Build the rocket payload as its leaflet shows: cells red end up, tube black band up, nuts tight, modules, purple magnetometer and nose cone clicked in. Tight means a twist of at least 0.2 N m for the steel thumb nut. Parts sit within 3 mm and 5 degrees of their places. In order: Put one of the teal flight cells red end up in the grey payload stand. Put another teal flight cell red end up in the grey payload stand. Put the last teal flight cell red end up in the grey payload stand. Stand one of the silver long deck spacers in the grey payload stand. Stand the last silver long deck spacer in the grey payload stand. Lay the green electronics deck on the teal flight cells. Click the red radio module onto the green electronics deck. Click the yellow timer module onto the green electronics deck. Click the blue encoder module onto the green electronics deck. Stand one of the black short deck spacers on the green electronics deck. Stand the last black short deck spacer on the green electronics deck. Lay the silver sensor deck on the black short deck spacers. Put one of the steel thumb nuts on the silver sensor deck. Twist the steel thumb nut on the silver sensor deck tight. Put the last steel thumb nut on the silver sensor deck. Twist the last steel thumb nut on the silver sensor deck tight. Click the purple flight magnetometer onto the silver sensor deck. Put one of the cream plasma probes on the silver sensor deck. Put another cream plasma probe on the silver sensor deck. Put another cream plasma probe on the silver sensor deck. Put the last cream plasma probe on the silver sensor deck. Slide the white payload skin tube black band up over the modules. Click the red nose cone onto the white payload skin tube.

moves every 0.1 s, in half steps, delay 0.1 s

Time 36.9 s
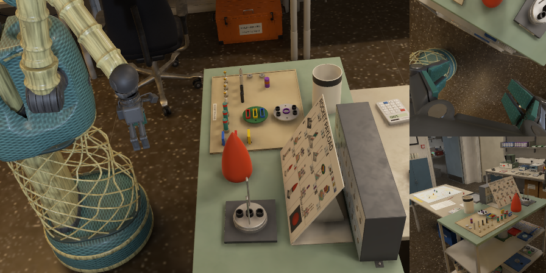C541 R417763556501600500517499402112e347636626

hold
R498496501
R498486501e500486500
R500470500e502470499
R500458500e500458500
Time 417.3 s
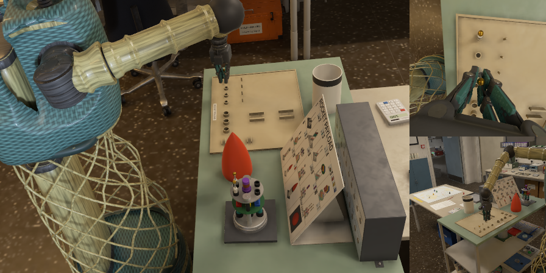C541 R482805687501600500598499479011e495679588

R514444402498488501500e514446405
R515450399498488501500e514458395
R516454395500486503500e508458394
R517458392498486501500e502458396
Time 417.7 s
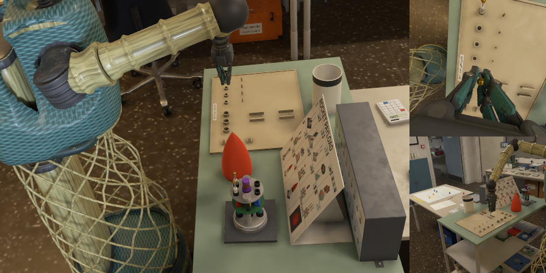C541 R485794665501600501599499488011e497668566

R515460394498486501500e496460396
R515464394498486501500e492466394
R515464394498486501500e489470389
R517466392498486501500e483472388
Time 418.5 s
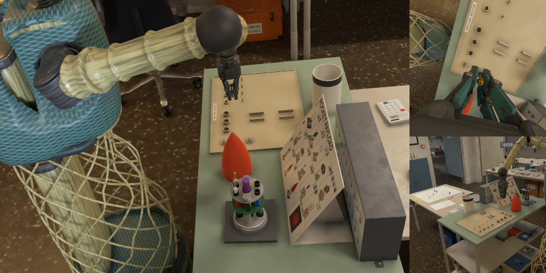C541 R492778616500600501599500511011e489655518

R517472390498484501500e456488387
R517474390497484500500e452492388
R517474390497486500500e446496390
R517476390498486501500e440498392
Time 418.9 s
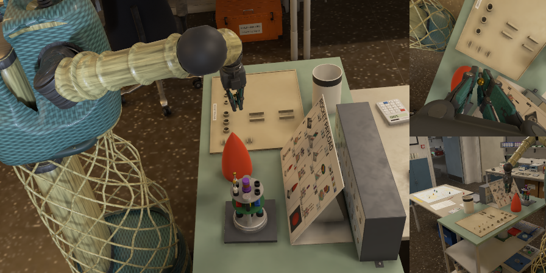C541 R495773595501600501598499520011e479653493

R517476390498486501500e436506393
R517478390498486501500e432512395
R516480388498484501500e428516399
R516482388497484500500e424518404
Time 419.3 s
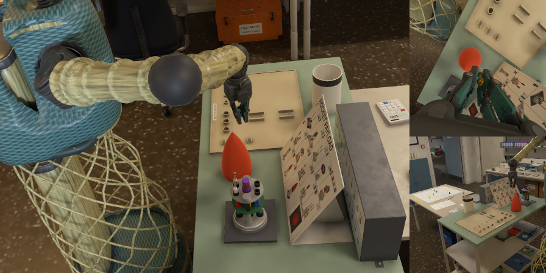C541 R499768571500600501595500531011e464655470

R517482390497486500500e421524407
R517482390497488500500e420530415
R517484390498488501500e420534421
R516488388498486501500e419538426
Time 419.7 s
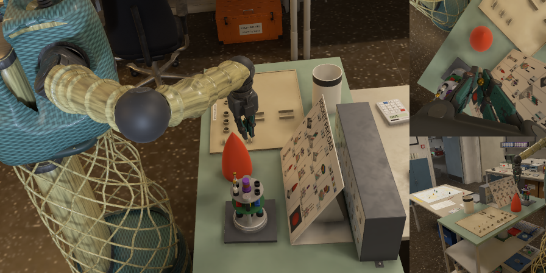C541 R502764548500600501592499540011e446662450

R517488387497486500500e420544431
R519492388497488500500e423550438
R519496388497488500500e427552446
R517504392498490501500e434554455
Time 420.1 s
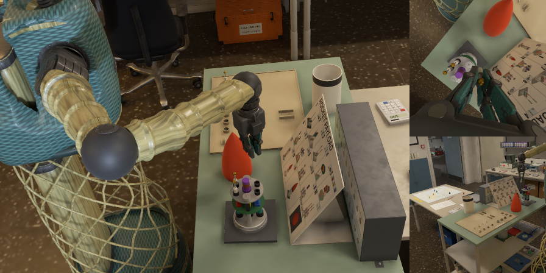C541 R506762524501600501587499549011e428673436

R514510402498490501500
R509526431
R505540465497496500500
R503556488
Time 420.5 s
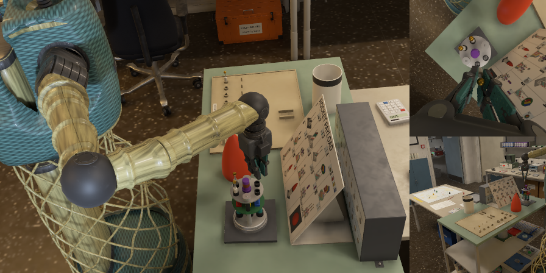C541 R508767508500600501585500553011e420680431

R502564499
R498552501
R498534501
R499518498
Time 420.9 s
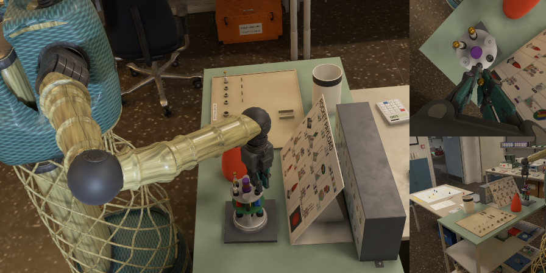C541 R509778508500600500584500554011e423680433

R500510500
hold
hold
R498498501
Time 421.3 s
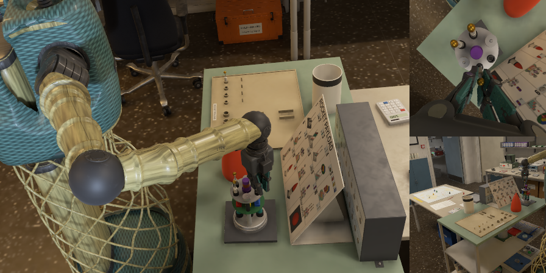C541 R509779508500600500584500554011e424681433

hold
hold
hold
R498498504
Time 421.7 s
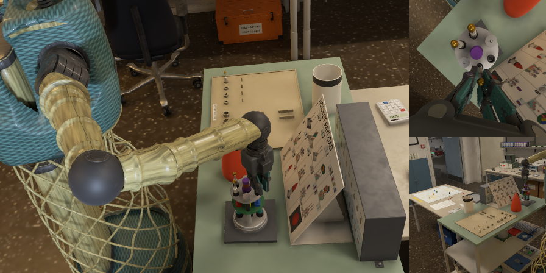C541 R509779508500600500584500554011e424681433

hold
hold
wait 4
R501500502
R501502502
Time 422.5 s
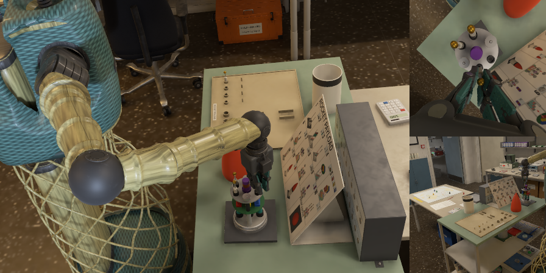C541 R508779508500600500584500554011e424680433

R501504502
R501506502
R500508500
R498508501
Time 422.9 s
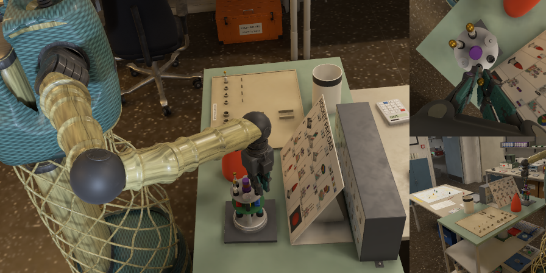C541 R509781508500600500584500554011e425680433

R498508501
R500508503e503506500
R500508503
R501512502
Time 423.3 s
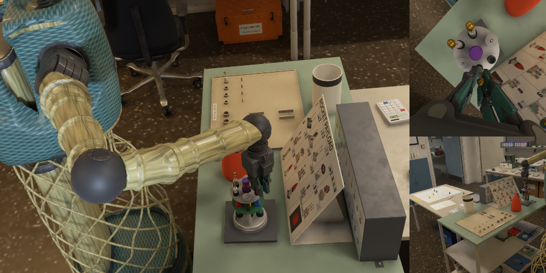C541 R509782508500600500584500554011e425681433

R501500502
hold
hold
hold
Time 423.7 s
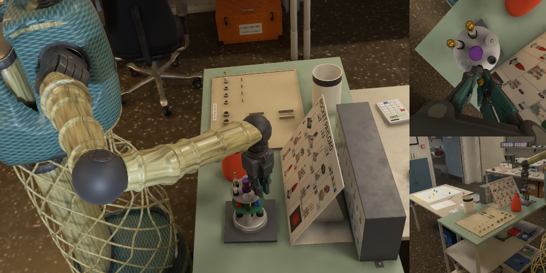C541 R509782508500600500584500554011e425681433

hold
hold
R501502502
R501506502
hold
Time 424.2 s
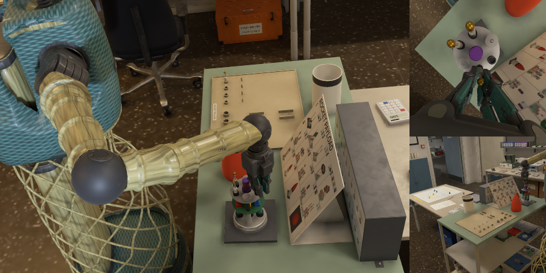C541 R509782508500600500584500554011e425681433

R501502502
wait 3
R501500502
R501502502
R501504502
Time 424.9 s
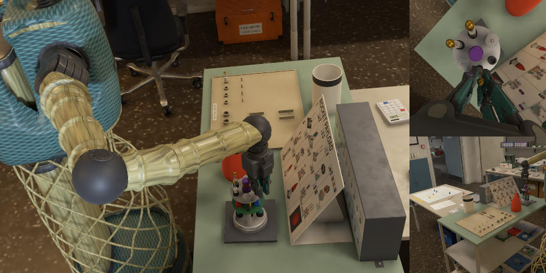C541 R509783508500600500584500554011e425681433

R501506502
R501506502
R501506502
R501504502
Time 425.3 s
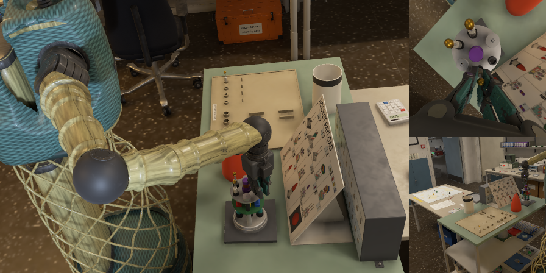C541 R509784508500600500584500554011e426681434

hold
hold
R501500502500500500500
hold
hold
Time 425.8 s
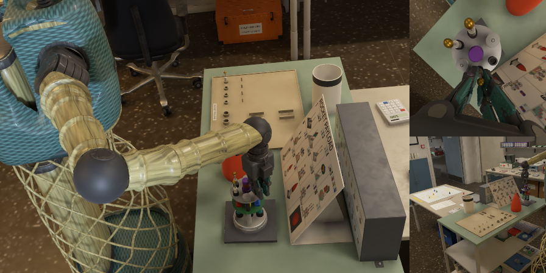C541 R509785508499600500584500554011e426681434

hold
R500500503500500500510
hold
hold
hold
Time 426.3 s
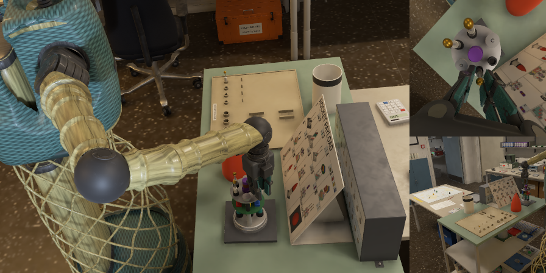C541 R509785508499600500584501554021e426681434

hold
hold
R500498500
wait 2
R498486501499502498500
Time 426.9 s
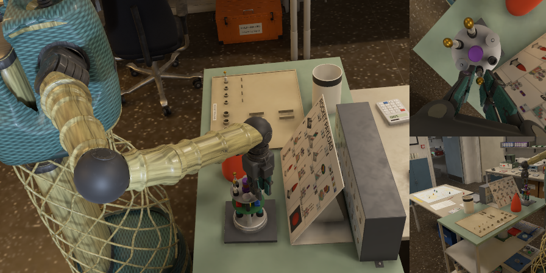C541 R509785508499600500584500554021e426681434

R500468503
R501440502
R500420503
R499426506
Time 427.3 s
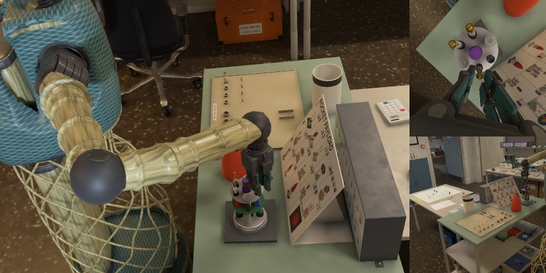C541 R509776508500600500585500553021e422680432

R500444516500502500500
R495464545500504500500e521480514
R491478576498506501500e544462526
R489492598498510501500e564446542
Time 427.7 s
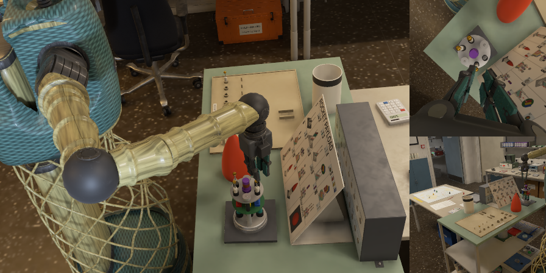C541 R508765514501600500586499552021e426675435

R486498611500512500500e574448551
R485502614500512500500
R484506612503512500500
R486510611503512500500e580458572
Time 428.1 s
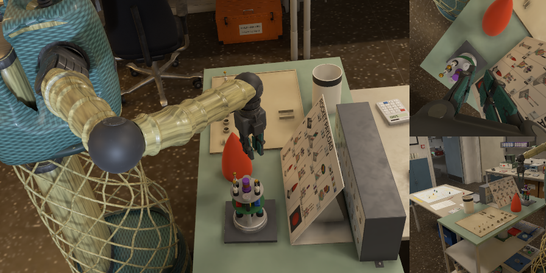C541 R505765538500600499590500544021e443663448

R486512611502514499500e579464578
R487512612502514499500e580470585
R487514612503514500500e578476589
R487514612503514500500e576480593
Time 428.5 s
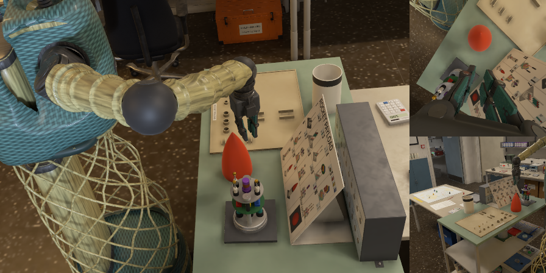C541 R502768562500600499594500535021e460656466

R487516610502514499500e572484594
R487516610502514499500e568490599
R488516611502514499500e564494600
R487516612503516500500e559496604
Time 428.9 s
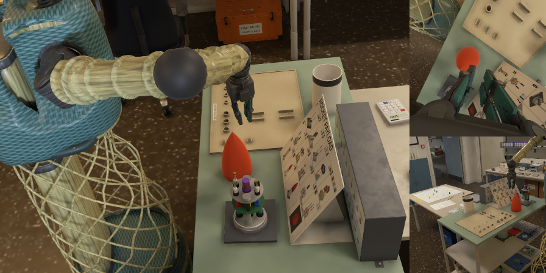C541 R499771585500600499597500525021e476653488

R487518612503516500500e554500607
R487520610502514499500e550504608
R488520611502514499500e546508609
R488520611502516499500e540510609
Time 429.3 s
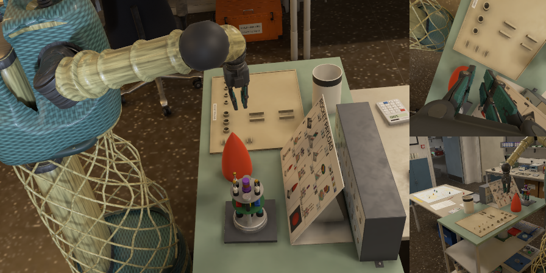C541 R496775609500600499599500514021e487653512

R487520610502516499500e533512609
R487522610502516499500e528516610
R488520611502514499500e524518608
R487522610503514500500e518520610
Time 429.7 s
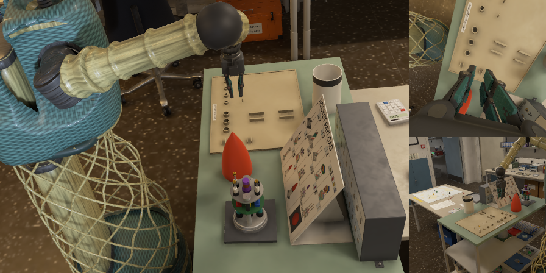C541 R493780633500600499600500502021e494656536

R488522611503514500500e514524608
R487524610502514499500e510528607
R487526610502514499500e506532605
R489526608502514499500e501532604
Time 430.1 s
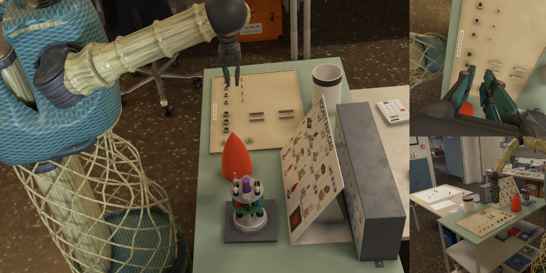C541 R490785657500600499600500492021e496662560

R489526608502514499500e497534602
R489526608502514499500e493536600
R489528608502514499500e487534600
R489530608502514499500e483538600
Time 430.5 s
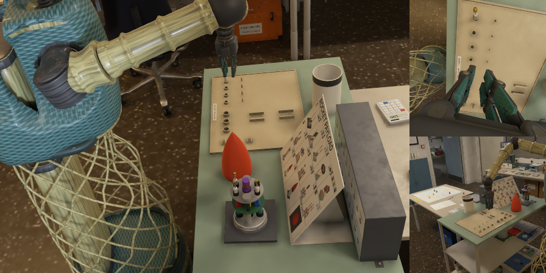C541 R488791680500600499598500481021e495669582

R489532608502512499500e480546597
R489534606502512499500e476548595
R489536603502512499500e474554590
R492538593502510499500e472552584
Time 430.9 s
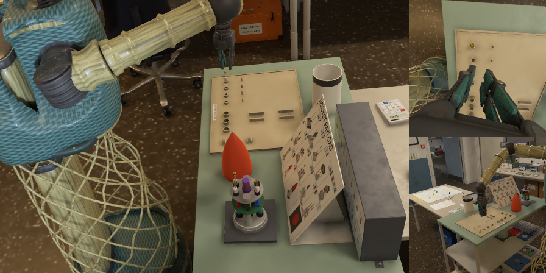C541 R485798703499600499596501472021e490680602

R492536577500508497500e472544568
R495530552502506496500
R500524528503504498500
R504514512
